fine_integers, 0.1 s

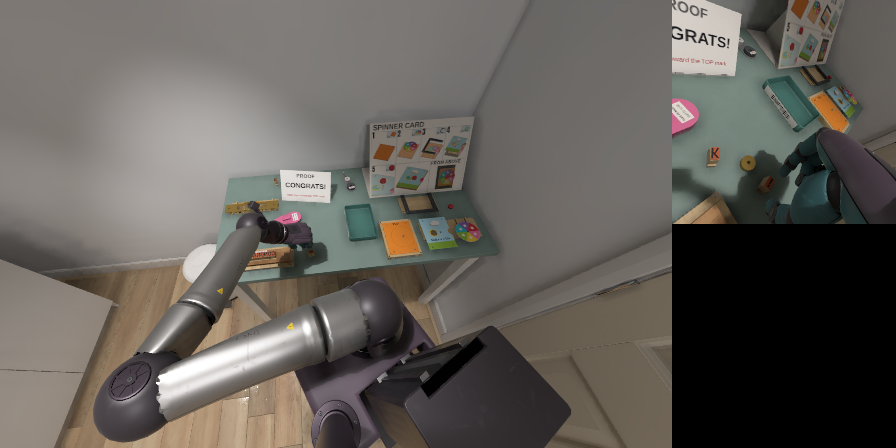R 398 9 95, 1 0 -100, -2 -100 0, 16, tips 15 25 124, 15 69 126, 6 44 74, -10 40 66, -22 39 60. Base. Head -32 56. Camera 1 118 794, 47 -30 -83, -53 -85 0
39770,877,9522,-31375,338,-91,1578,1493,2533,12415,1509,6859,12560,625,4362,7399,-1003,4028,6578,-2153,3887,5968,0,0,0,-5625,9762

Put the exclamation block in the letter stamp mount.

38480,-1834,6165,-31240,3072,-78,1557,1490,2481,12414,1535,6854,12553,619,4377,7425,-1006,4032,6537,-2165,3883,5945,-3,1,-2,-5622,9762
